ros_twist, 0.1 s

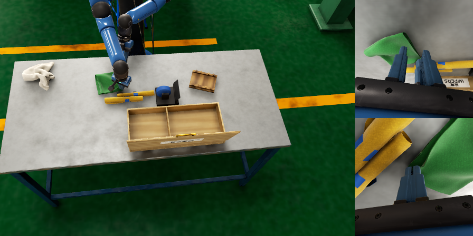R 545 -119 887, -18 -3 -98, -51 -85 12, 1. L 412 -99 955, 38 -17 -91, 42 91 0, 26. Base. Camera 1534 -88 2312, -46 15 -88, 18 98 8

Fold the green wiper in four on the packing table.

right_twist: {linear: {x: 0.000, y: 0.000, z: 0.000}, angular: {x: 0.00, y: 0.00, z: 0.00}}
right_gripper: {position: 0.000}
left_twist: {linear: {x: 0.000, y: 0.000, z: 0.000}, angular: {x: 0.00, y: 0.00, z: 0.00}}
left_gripper: {position: 0.026}
cmd_vel: {linear: {x: 0.000, y: 0.000}, angular: {z: 0.00}}
